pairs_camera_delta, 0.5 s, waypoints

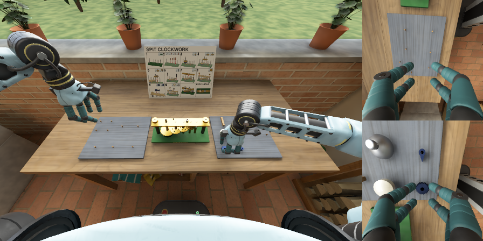R 207 116 546, 0 62 79, 1 79 -62, 23, tips 19 -20 131, 19 20 131, -19 20 131, -19 -20 131. L -333 -23 450, 0 61 79, 5 79 -61, 33, tips 19 24 131, 19 -25 131, -19 -24 131, -19 24 131. Base. Head 0 52. Camera 552, 0 -61 -79

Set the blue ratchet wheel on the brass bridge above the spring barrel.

R: position x=+1 y=+15 z=+19 rotation rx=+0.2 ry=+0.1 rz=+0.1 grip=+1 thumb thumb_x=+0 thumb_y=+0 thumb_z=+0 index index_x=+0 index_y=+0 index_z=+0 middle middle_x=+0 middle_y=+0 middle_z=+0 ring ring_x=+0 ring_y=+0 ring_z=+0 | L: position x=+0 y=+1 z=-1 rotation rx=+0.0 ry=-0.1 rz=+0.1 grip=+1 index index_x=+0 index_y=+0 index_z=+0 middle middle_x=+0 middle_y=+0 middle_z=+0 ring ring_x=+0 ring_y=+0 ring_z=+0
